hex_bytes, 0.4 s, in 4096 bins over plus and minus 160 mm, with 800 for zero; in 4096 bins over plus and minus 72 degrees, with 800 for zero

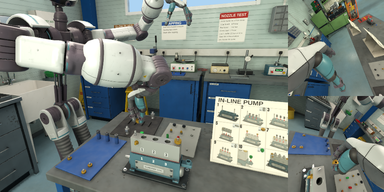R -34 331 686, 1 100 1, -56 0 83, 15, tips 21 38 153, 35 72 155, 8 74 155. L 218 -91 1191, -1 100 0, -99 -1 10, 119, tips 21 14 152, 30 -130 154, 6 -130 154. Base. Camera 540, -1 32 95, 100 3 0

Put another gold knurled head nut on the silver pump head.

9AA68979F803807684FFB800800800800800800800800800800800800800800800000800800800800800800800800800800800800
